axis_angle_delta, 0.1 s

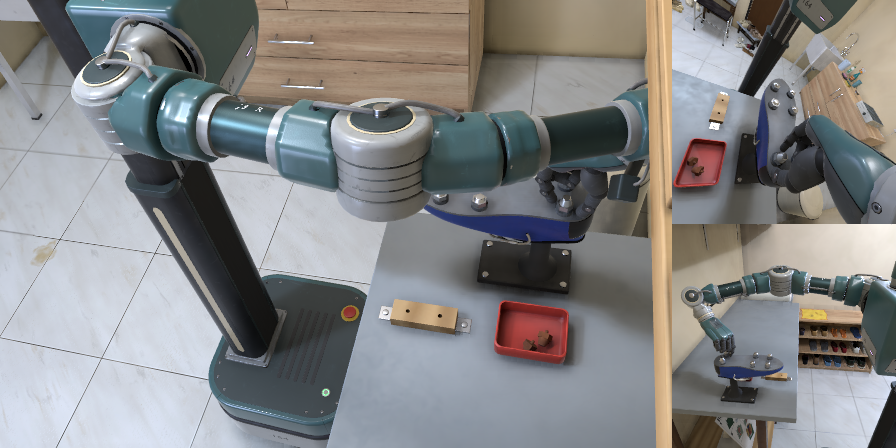R 586 -61 205, 1 1 -100, -91 41 0, 15, tips 15 25 125, 16 68 126, 7 44 71, -10 40 63, -22 39 57. Base. Camera 545 -635 896, -29 55 -78, 95 28 -16

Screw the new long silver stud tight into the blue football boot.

position: -0.1 0.0 0.1; rotation: -0.03 0.01 1.00 30.1; gripper: 1.5; thumb: 0.0 0.0 -0.1; index: 0.0 0.0 0.0; middle: -0.1 0.0 0.2; ring: 0.0 0.0 0.1; little: 0.1 0.0 0.1
base: 0.0 0.0 0.0
